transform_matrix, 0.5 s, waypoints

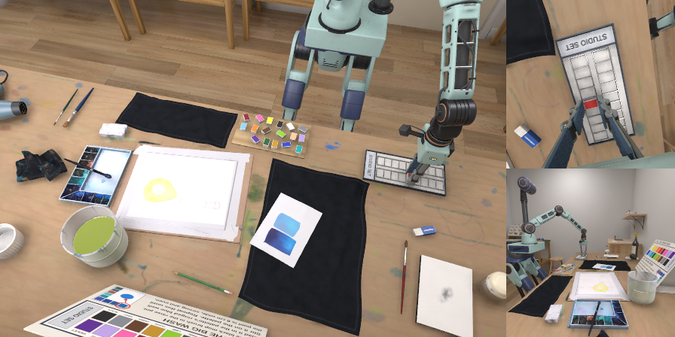R 510 315 33, 0 0 -100, -100 -1 0, 29. Base. Camera 1176 5 936, -52 -16 -84, -26 97 -2
matrix: 0.005 -1.000 -0.001 0.510 -1.000 -0.005 0.004 0.315 -0.004 0.001 -1.000 0.033; gripper: 0.029
base: 0.000 0.000 0.000

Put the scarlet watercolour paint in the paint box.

matrix: 0.001 -1.000 -0.005 0.510 -1.000 -0.001 0.005 0.315 -0.005 0.005 -1.000 0.033; gripper: 0.044
